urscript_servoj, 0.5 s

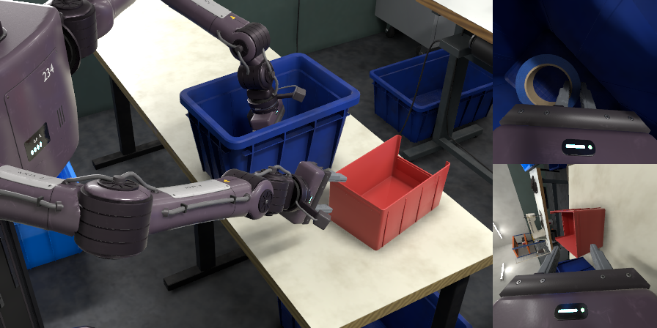R joints 89 3 -117 74 -5 -9 12, 603 221 177, 46 73 -51, -27 -43 -86, 60. L joints 85 89 -106 104 -54 -9 102, 434 460 76, 27 0 -96, -1 -100 0, 19. Torso joints 723. Camera 725 -791 1043, -22 75 -62, 96 28 -1
servoj([1.5542, 0.0596, -2.0458, 1.2921, -0.0944, -0.1601, 0.2178]) # right
rq_move(117) # right
servoj([1.4793, 1.5463, -1.8554, 1.8125, -0.9366, -0.1528, 1.7808]) # left
rq_move(211) # left
set_torso([0.723])

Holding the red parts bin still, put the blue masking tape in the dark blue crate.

servoj([1.5542, 0.0601, -2.0458, 1.2930, -0.0937, -0.1605, 0.2174]) # right
servoj([1.3698, 1.4799, -1.9106, 1.7331, -0.7603, -0.1542, 1.7583]) # left
rq_move(171) # left
